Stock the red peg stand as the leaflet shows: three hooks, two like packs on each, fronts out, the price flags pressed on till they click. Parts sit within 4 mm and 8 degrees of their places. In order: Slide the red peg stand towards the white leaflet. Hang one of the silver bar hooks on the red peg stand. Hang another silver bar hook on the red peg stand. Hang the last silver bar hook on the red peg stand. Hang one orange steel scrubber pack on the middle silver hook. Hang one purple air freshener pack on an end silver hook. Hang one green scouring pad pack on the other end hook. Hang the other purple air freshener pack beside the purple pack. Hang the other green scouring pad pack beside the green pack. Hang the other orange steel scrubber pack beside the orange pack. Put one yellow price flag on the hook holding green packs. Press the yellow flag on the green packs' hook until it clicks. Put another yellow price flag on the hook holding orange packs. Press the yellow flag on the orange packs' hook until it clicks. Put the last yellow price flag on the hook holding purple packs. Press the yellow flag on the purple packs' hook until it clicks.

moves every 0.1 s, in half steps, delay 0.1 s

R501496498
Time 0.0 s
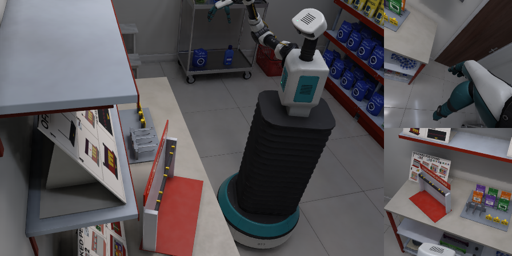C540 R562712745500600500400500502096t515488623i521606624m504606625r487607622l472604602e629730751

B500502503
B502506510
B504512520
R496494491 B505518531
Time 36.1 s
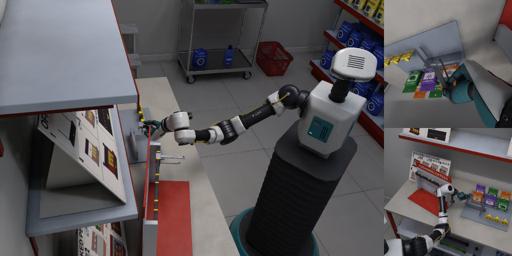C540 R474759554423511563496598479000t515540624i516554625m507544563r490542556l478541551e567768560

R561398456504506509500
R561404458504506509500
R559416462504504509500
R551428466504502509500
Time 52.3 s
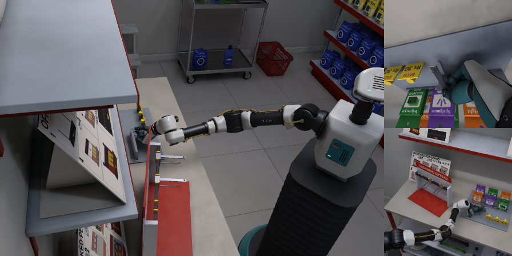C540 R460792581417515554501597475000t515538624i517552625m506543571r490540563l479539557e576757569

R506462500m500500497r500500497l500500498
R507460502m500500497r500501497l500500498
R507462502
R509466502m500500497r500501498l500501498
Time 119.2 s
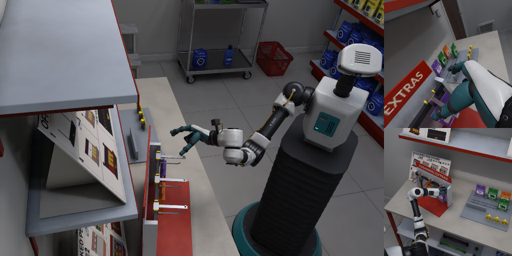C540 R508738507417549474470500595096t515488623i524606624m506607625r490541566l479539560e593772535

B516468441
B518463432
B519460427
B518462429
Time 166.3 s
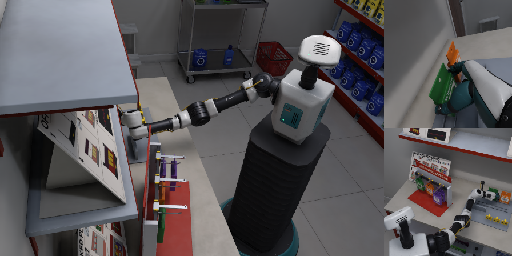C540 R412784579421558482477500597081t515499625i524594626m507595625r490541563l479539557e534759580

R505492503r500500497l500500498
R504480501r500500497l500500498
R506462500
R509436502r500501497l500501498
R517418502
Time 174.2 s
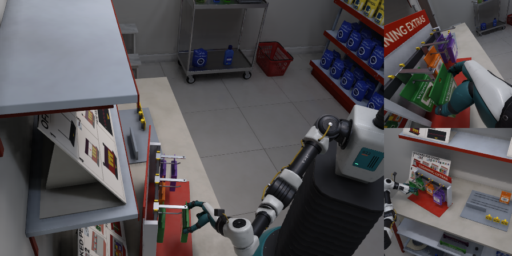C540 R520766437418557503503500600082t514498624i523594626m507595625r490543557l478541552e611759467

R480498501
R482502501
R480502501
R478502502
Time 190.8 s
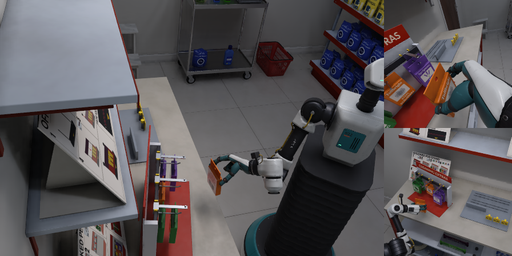C540 R551762489423559474467499594081t514498625i523595626m506595626r490542556l478542551e625792524

R449508447500524506500t501506500i500496500
R437510438500528506500i500497501m500498500
R431512433500528506500
R435510438498528509500t500506501
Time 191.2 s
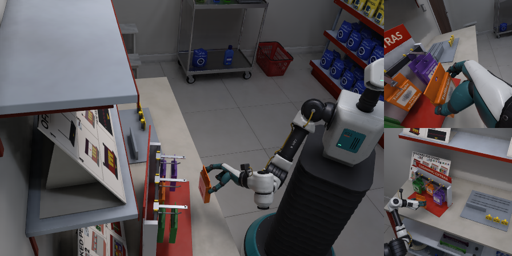C540 R540764479418556487483498599082t515498625i524594626m506594626r490543556l478542551e621786515

R445508446498524507500t500507501i500495500m500496500
R456502458500520506500
R470500471499514504500
R479498481499508504500m500497500l500500501
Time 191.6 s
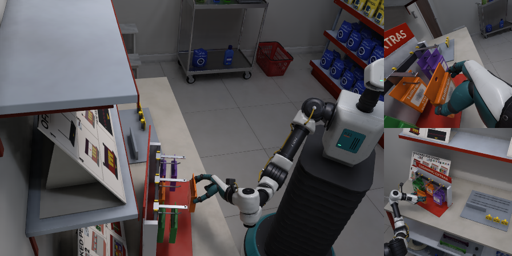C540 R528766469414552501500498600081t515498625i524594626m506594626r490543556l478542551e615774502

R489498490
R497496497500500500500
hold
hold
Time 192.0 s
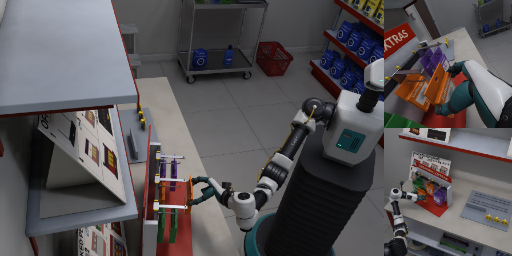C540 R526767467414551503502498600081t515498625i524594626m506594626r490543556l478542552e613769499

Rr500499501
R496496501500500498500
R482498503499502496500
R469496502499502496500t501507501
R465496501l501500500
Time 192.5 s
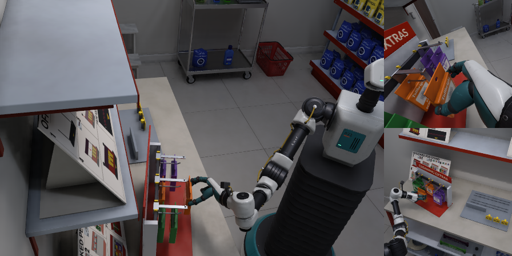C540 R525767467415552503502498600081t515498625i524594626m506594626r490542557l478542552e612768498

R471496499
R480496501
R482498501
R480502501
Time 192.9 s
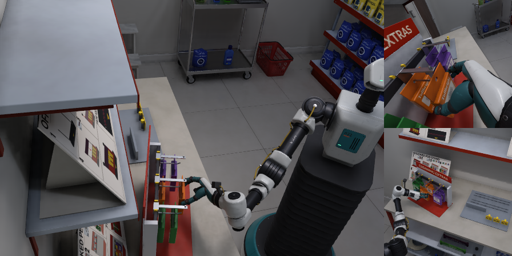C540 R518767467415553503503498600081t515497625i524594626m506594626r490542557l478542552e609763497

R478504502
R480502501
R484500500
R494504500
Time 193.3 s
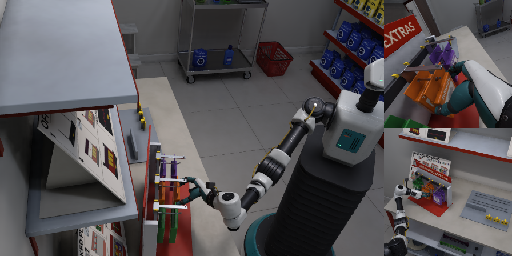C540 R513768467415553503503499600081t515497625i524594626m506594626r490542557l478542552e606760496

R500504500
hold
hold
hold
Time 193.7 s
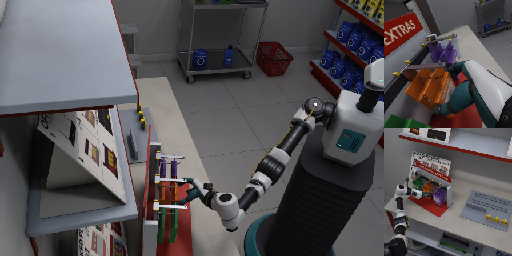C540 R512770467415553503503499600081t516497625i524594626m506594626r490542557l478542552e606759496

Rt499503500i499498500m500499500
Rt499500500i499500500m500501500
Rt500498500i500502500m500502500
Rt500496500i500504500m500504500
Rt500492499i500508500m500511500r500500502l500499501
Rl500498503
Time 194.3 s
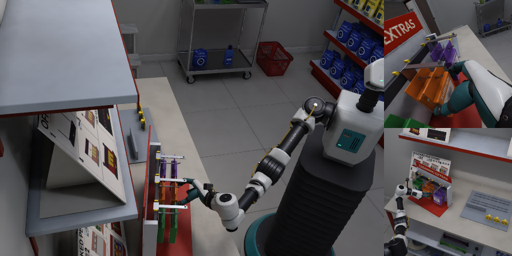C540 R512770467415553503503499600086t516495624i524596625m506596626r490542557l478542552e606759496

Rt499496499i500506499r500498506l500499502
Rl501499505
Rr500500504
Ri499501500r500500502l501499504
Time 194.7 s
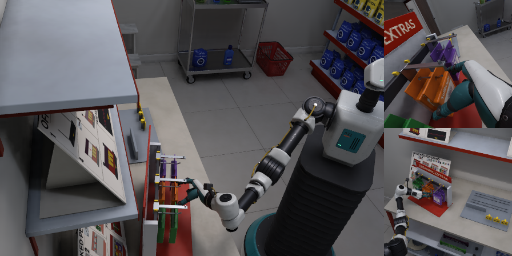C540 R512770467415553503503499600096t516488623i524604625m506606626r490541562l478540554e606759496

R513496503r500500502l500500502
R532496504
R557496504500498500500r500500501
R576494505502494500500
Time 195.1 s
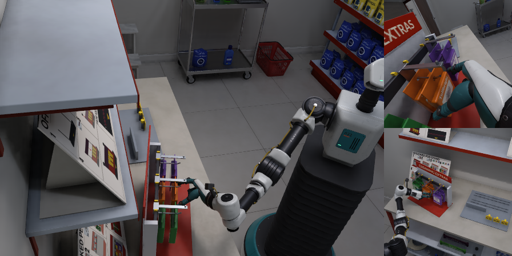C540 R514770467415553503503499600096t515488623i523604625m506606626r490540565l479539559e607761497

R575498510507486496500
R556502517513476493500
R535506522516470492500
R523508525518466491500
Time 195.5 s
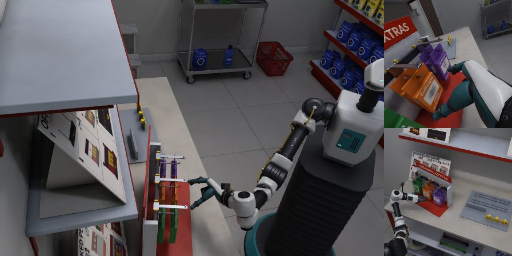C540 R527770469417555497493495600096t515488623i523604625m506606626r490540566l479539559e614774502

R518508522518466491500
R518508522518466491500
R518506520517466494500
R518508520517466494500
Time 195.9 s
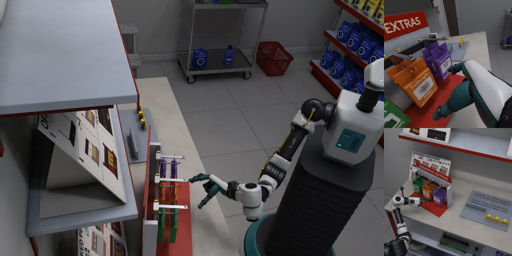C540 R531773473423562485469484594096t515488623i523604625m506606626r490540566l479539559e618784513

R518506520519466493500
R518506520519466493500
R518506520519466493500
R518506520519466493500
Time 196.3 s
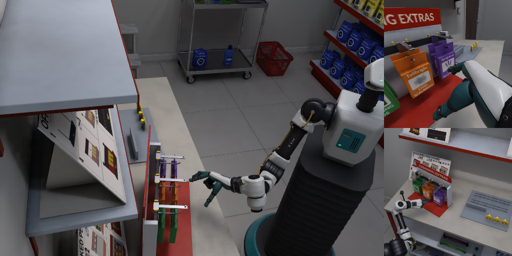C540 R534775476430568476447475581096t515488623i523604625m506606626r490540566l479539559e619790524

R517504518519466495500
R517506518519466495500
R517506516517470496500
R516504514516474496500
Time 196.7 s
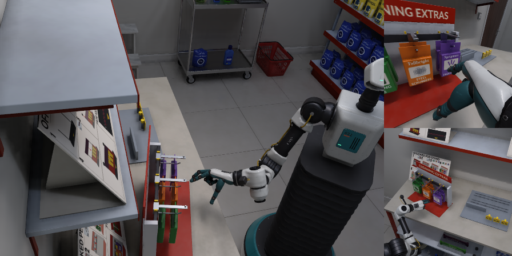C540 R537777479438573471431468565096t515488623i523604625m506606626r490540566l479539559e619794536

R513502511514480497500
R511500510510484498500
R508498506506490499500
R505498503
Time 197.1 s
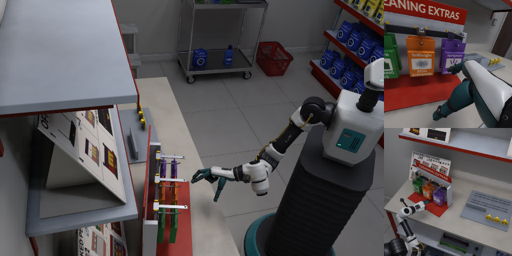C540 R540778482446578469420464548096t515488623i523604625m506606626r490540566l479539559e618794544

hold
hold
hold
B500500499
B499496492
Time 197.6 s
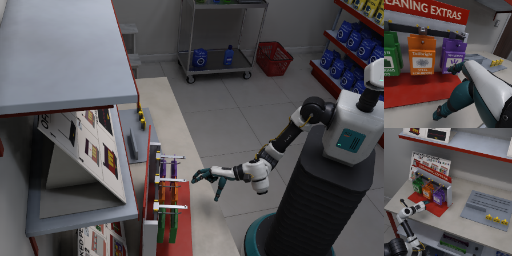C540 R540779482447579468419464546096t515488623i523604625m506606626r490540566l479539559e618794545

B497490480
B494483465
B491477451
B489471439
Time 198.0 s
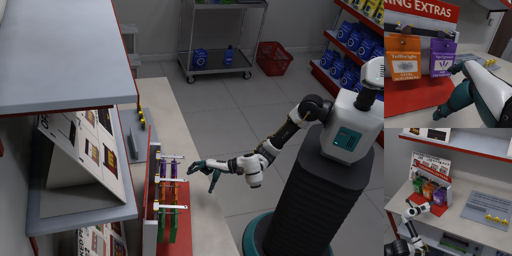C540 R533779497445579473422464552096t515488623i523604625m506606626r490540566l479539559e615794552

B487467431
B486465426
B485464424
B486465425
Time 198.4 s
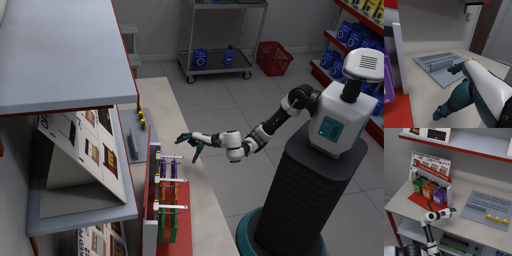C540 R519779542441579484434464566096t515488623i523604625m506606626r490540566l479539559e611794579

B487468430
B489472438
B491476448
B493481461
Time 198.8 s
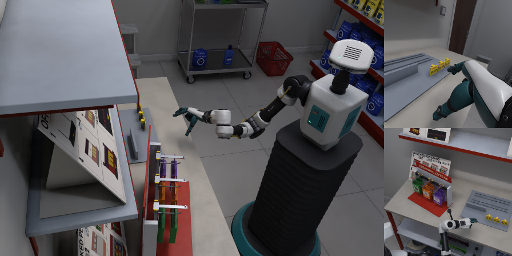C540 R514779587439579495448464578096t515488623i523604625m506606626r490540566l479539559e611794605

B496488477
B498496491
hold
hold
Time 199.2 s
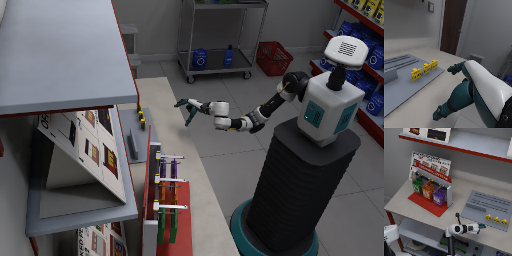C540 R515779601439579499453464581096t515488623i523604625m506606626r490540566l479539559e613794616

hold
hold
hold
hold
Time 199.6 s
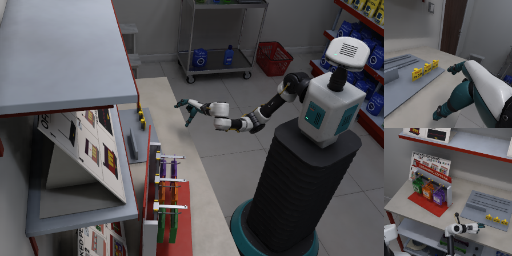C540 R515779600439579499453464581096t515488623i523604625m506606626r490540566l479539559e613794616

hold
R489498499504492499500t500502501i500498501m500498500
R475500498507484496500t500511502i500488501m500489500
R457502501513474495500t500511501m500489500
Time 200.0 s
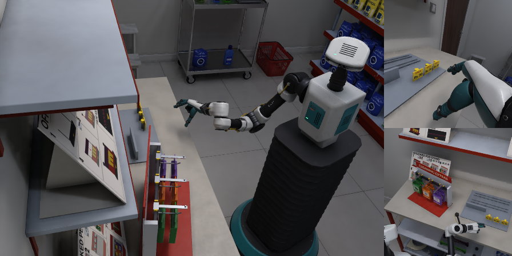C540 R513779600439579499450463578096t515489624i523602625m506604625r490540566l479539559e613794616

R447502501515468494500t500513500i501491499m500489500
R442504500517464494500t500510500i501492499m500488500
R442502500517464494500t500512500i500490500m500488500
R442502500519462493500t500513500i500488500m500488500
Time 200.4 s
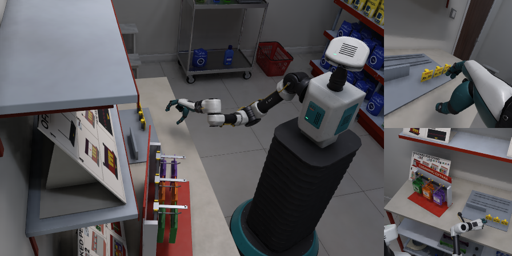C540 R502781600444582494433459562067t515505625i524587625m506588626r490540566l479539559e608790624

R442502500519462493500t500511500i500488500m500488500
R442504500517462494500t500509500i500495500m500495500
R444504500517462496500t500502500i500495500m500494500
R445504502517462496500t500502500
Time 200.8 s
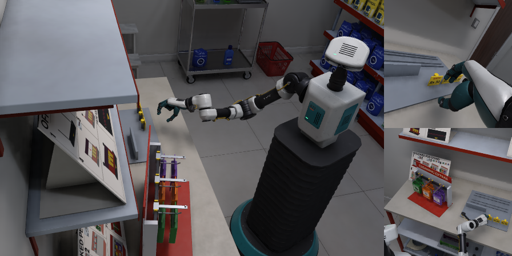C540 R491782601450586491418456538043t515518625i524576626m506576626r490540566l479539559e602784629

R445504504518462497500m500498499
R447504503516464498500t500507499i499496499m500496499r500500498l500500498
R447504503516464498500t500502500i500499500m500499500r500500501l501500500
R447504503516462500500i500501500r500500501
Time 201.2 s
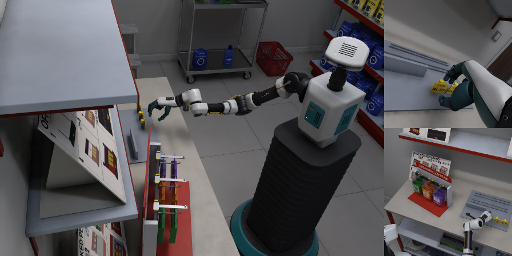C540 R480784601455589489411456511034t515522624i523571625m506572625r490540565l478539558e596779631

R450506507517462502500m500502500l500500501
R458506506515468502500m500501500
R466502505511474503500
R476500502509480502500
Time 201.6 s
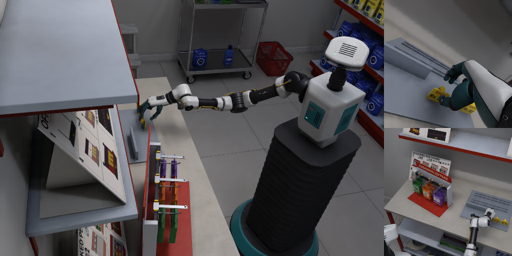C540 R470786602457590489412456485037t515521625i524573625m506573625r490540566l478539559e589773629

R484498502506486500500
R494498500502492501500
R500496500
hold
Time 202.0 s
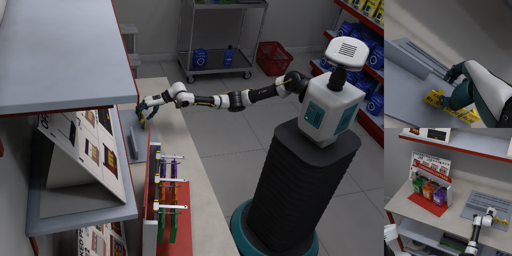C540 R467787602458590488414456476037t515521625i524573625m506573625r490540566l478539559e586770627

hold
hold
R502516500499500504500
R502534501498502507500
R500542502498502507500
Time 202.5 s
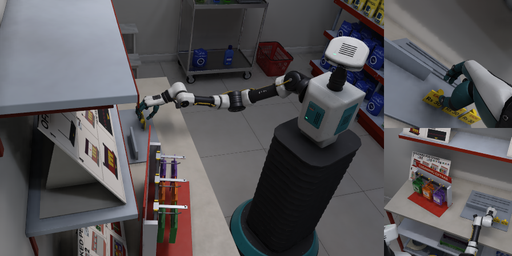C540 R466787603457589488414455476037t515521625i524573625m506573625r490540566l478539559e586771627

R500532500
R500518498
hold
hold
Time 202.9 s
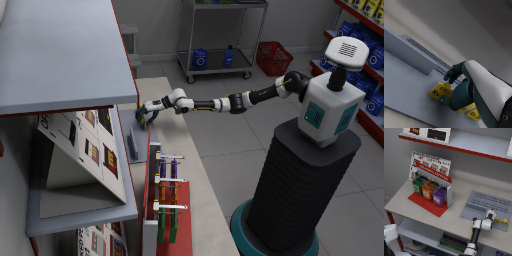C540 R466795603454588487415452477037t515521625i524573625m506573625r490540566l478539559e588773626

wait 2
Rt500506500i500495500m500495500
hold
Rt500506500i500495500m500495500
Rt500505500i500495500m500495500
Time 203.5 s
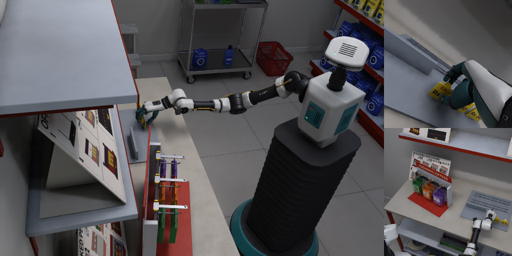C540 R466795603454588487415452477031t515524625i524570625m506570625r490540566l478539559e587773626

Rt500505500i500495500m500495500
Rt499500500i500495500m500495500
Rt500499499i500495500m500495500
Ri500499500m500495500
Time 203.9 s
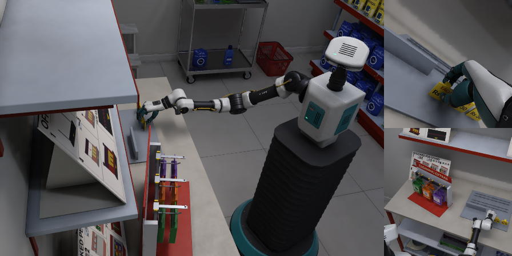C540 R466795603454588487415452477021t515528625i524564625m506564625r490540566l478539559e587773626

Ri500501500m500495500
Rt500503499i500498499m500500499
Rt500508499i499495499m500499499r500500498l501500499
Rt500507499i499496499r500500497l501500497
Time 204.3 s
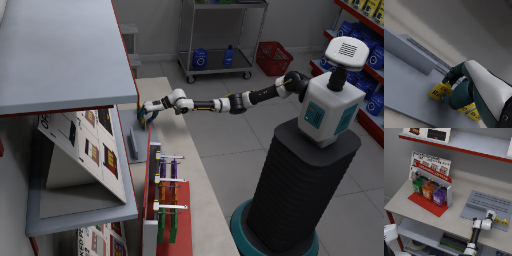C540 R466795603454588487415452477020t515527624i524563625m506560626r490540566l478539559e587773626

Rm500498499
Rt501507498i500497499m500497498r500500497l500500497
R504494499t501508498i500496499m500496498r500500497
R504482499l500500498
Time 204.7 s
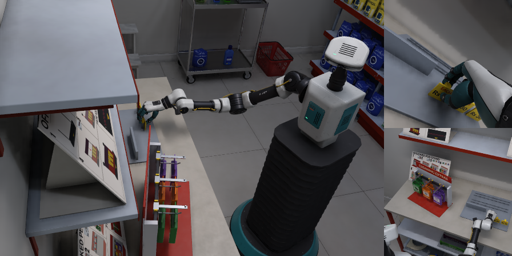C540 R466795603454588487415452477017t515529624i524561625m506560625r490540563l479539556e587773626

R504464499r500500497l501501498
R505436495502502500500m500497499l501501498
R507412488503506497500r500501497l500501498
R510392481505512497500
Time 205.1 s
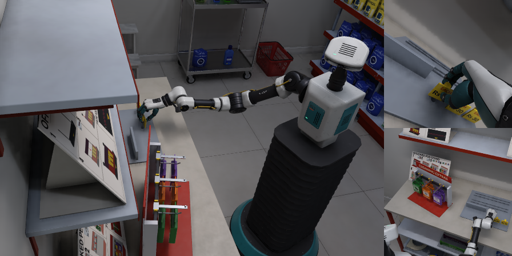C540 R466789603454588488415453477016t515529624i524561625m506560625r490540559l479540554e587772627

R515384478507516494500
R523378478507520494500t501509498i499495499m500497499r500501499l500501499
R532378479504522493500m500496499
R539382484503524495500t501510498r499501499l500501499
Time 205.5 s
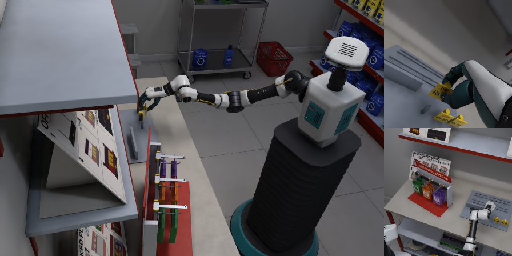C540 R468768599456590495412456484016t515529624i524561625m506560625r490541557l478541552e582768622

R546382486503524495500t501511497i499494498r499501499
R553386489500524494500t501512497i499493498m500495498
R557392490499526494500r500501499
R556408492499524494500
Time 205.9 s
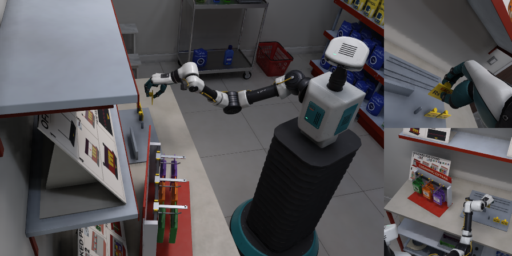C540 R477746597459591503409459499015t515529624i524560625m506559625r490542556l478542551e577763613

R551424491499520496500
R540444494499514496500
R528460497498512499500
R516478498
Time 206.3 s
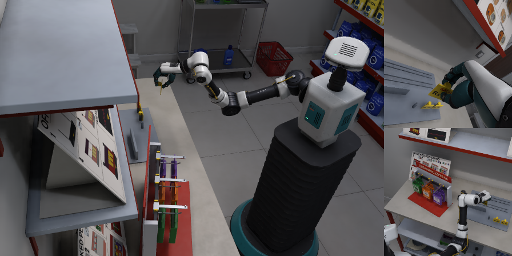C540 R486730596463592508408462512015t514529624i524560625m506558625r490543556l478542551e573758604

hold
R504496499501500498500
hold
Rt503512497
